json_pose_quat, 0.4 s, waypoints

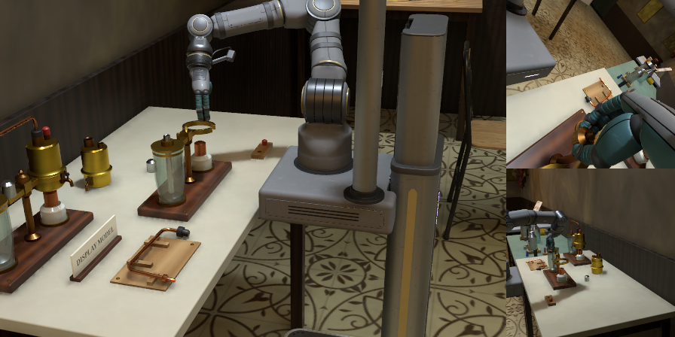R 357 25 193, -1 -1 -100, -24 97 0, 18, tips 13 23 104, 20 53 106, 5 54 105. Base. Camera -231 1491 733, 28 -87 -40, -96 -29 -3
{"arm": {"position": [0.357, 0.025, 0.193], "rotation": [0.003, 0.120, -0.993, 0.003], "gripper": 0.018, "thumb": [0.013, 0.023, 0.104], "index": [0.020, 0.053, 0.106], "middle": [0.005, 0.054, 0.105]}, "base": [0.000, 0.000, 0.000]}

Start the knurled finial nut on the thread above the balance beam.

{"arm": {"position": [0.397, 0.058, 0.190], "rotation": [0.003, 0.240, -0.971, 0.002], "gripper": 0.003, "thumb": [0.014, 0.040, 0.099], "index": [0.019, 0.045, 0.103], "middle": [0.005, 0.045, 0.102]}}
